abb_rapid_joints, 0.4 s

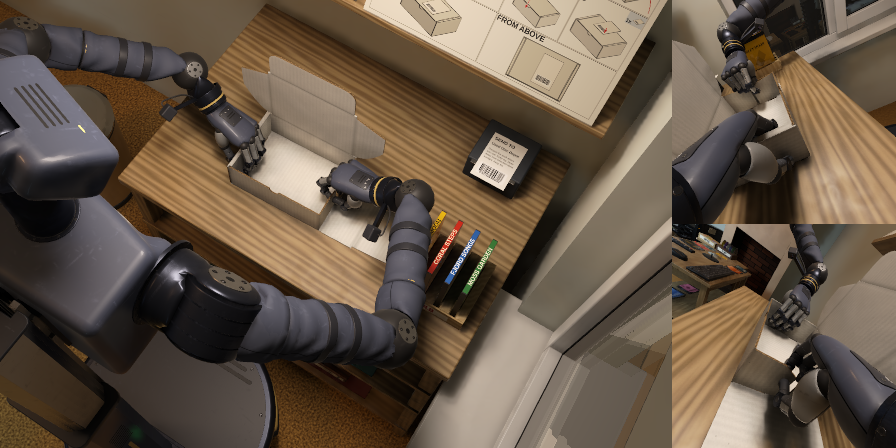R joints 33 39 -49 72 112 -65 -84, 488 -159 816, -7 35 -93, 9 93 35, 0, tips 17 37 105, 20 51 107, 7 45 63, -10 43 55, -22 41 51. L joints 61 32 -97 75 129 -45 -70, 452 45 806, -26 -19 -95, -6 98 -18, 6, tips 15 -41 123, 21 -65 123, 5 -59 126, -12 -64 120, -27 -69 109. Torso joints 760. Base. Camera -124 -498 2228, 37 19 -91, 52 -85 3
T_ROB_R: MoveAbsJ [33.0,39.3,-48.8,72.1,111.7,-64.6,-83.8], vmax, fine, tool0;
T_ROB_R: g_MoveTo 0.0;
T_ROB_R: Set_thumb [17.2,36.5,105.3];
T_ROB_R: Set_index [19.6,51.1,107.4];
T_ROB_R: Set_middle [6.5,44.8,62.7];
T_ROB_R: Set_ring [-9.9,43.3,55.4];
T_ROB_R: Set_little [-21.7,41.5,50.5];
T_ROB_L: MoveAbsJ [60.8,31.9,-97.4,75.5,128.7,-44.7,-69.6], vmax, fine, tool0;
T_ROB_L: g_MoveTo 6.2;
T_ROB_L: Set_thumb [14.9,-40.7,123.3];
T_ROB_L: Set_index [21.0,-64.9,123.1];
T_ROB_L: Set_middle [5.5,-58.8,125.7];
T_ROB_L: Set_ring [-12.2,-63.5,120.1];
T_ROB_L: Set_little [-27.0,-69.0,109.2];
Set_torso [760.2];
Set_base [0.0,0.0,0.0];

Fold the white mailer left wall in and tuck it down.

T_ROB_R: MoveAbsJ [32.8,38.7,-48.8,71.1,112.0,-64.9,-84.2], vmax, fine, tool0;
T_ROB_R: Set_thumb [19.2,47.7,101.2];
T_ROB_R: Set_index [22.5,36.2,95.4];
T_ROB_R: Set_ring [-10.0,43.4,55.3];
T_ROB_R: Set_little [-21.4,41.5,50.6];
T_ROB_L: MoveAbsJ [59.2,28.4,-95.8,67.4,132.3,-51.4,-69.6], vmax, fine, tool0;
T_ROB_L: g_MoveTo 0.0;
T_ROB_L: Set_thumb [19.1,-70.9,108.6];
T_ROB_L: Set_index [20.7,-63.2,123.2];
T_ROB_L: Set_middle [5.5,-40.8,116.7];
T_ROB_L: Set_ring [-11.7,-61.9,120.0];
T_ROB_L: Set_little [-27.7,-67.4,109.4];
